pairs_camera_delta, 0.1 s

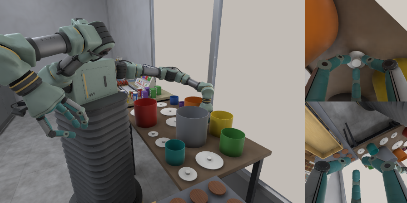R -218 74 473, 44 70 56, 40 -71 58, 28, tips 0 -22 146, 19 11 147, -19 11 147. L 378 145 1197, 4 94 34, 100 -3 -2, 28, tips 0 22 147, 19 -11 147, -19 -11 147. Base. Camera 589, -3 -94 -34

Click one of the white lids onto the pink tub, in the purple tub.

R: position x=+0 y=+0 z=+0 grip=+1 index index_x=+0 index_y=+0 index_z=+0 middle middle_x=+0 middle_y=+0 middle_z=+0 | L: position x=+0 y=+4 z=+1 rotation rx=+0.0 ry=+0.1 rz=+0.0 grip=-1 thumb thumb_x=+0 thumb_y=+0 thumb_z=+0 index index_x=+0 index_y=+0 index_z=+0 middle middle_x=+0 middle_y=+0 middle_z=+0 | base forward=+0 left=+0 turn_left=+0.0
